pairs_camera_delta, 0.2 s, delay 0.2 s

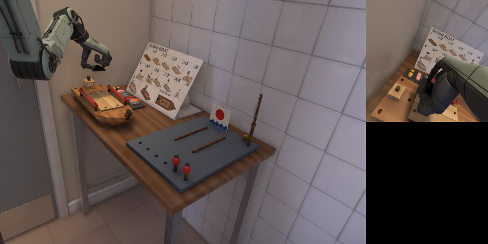R -405 -252 1170, -21 78 59, 81 -21 55, 31, tips 22 22 131, 22 91 133, 8 54 76, -14 52 68. Base. Camera 1372, 10 -88 -46

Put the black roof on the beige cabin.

position x=-60 y=-21 z=+52 rotation rx=+0.7 ry=-1.2 rz=-0.3 grip=-15 thumb thumb_x=+0 thumb_y=+6 thumb_z=-1 index index_x=+1 index_y=-6 index_z=-1 middle middle_x=+0 middle_y=+0 middle_z=+0 ring ring_x=+0 ring_y=+0 ring_z=+0 | base forward=+0 left=+0 turn_left=+0.0
